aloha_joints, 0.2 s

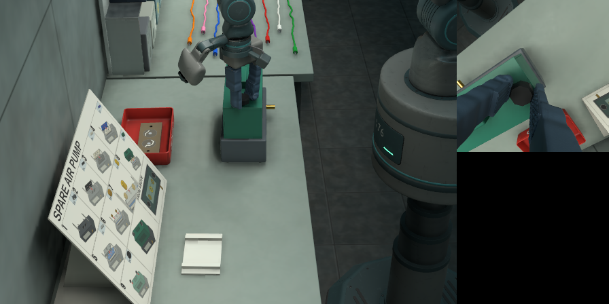R joints 7 27 112 1 41 61, 526 -61 177, 0 1 -100, 93 36 0, 29. Torso joints 264. Camera 965 1348 1146, -22 -77 -60, -95 30 -2
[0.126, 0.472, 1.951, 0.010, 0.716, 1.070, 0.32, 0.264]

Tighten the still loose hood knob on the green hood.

[0.139, 0.477, 1.943, 0.000, 0.723, 1.580, 0.01, 0.264]
